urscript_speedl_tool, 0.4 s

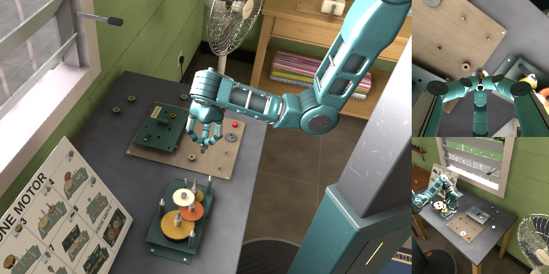R 64 765 777, 0 100 1, -20 1 -98, 7, tips 0 -12 151, 10 6 152, -10 6 151. Base. Camera 892, 6 70 71, 100 -9 0

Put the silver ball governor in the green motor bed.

speedl(in_tool([-0.030, 0.151, -0.034, 0.00, 0.01, -0.67]), a=5)
rq_move(255)
set_thumb([0.000, -0.007, 0.004])
set_index([0.008, 0.005, 0.005])
set_middle([-0.007, 0.005, 0.005])
set_base([0.000, 0.000, 0.000])
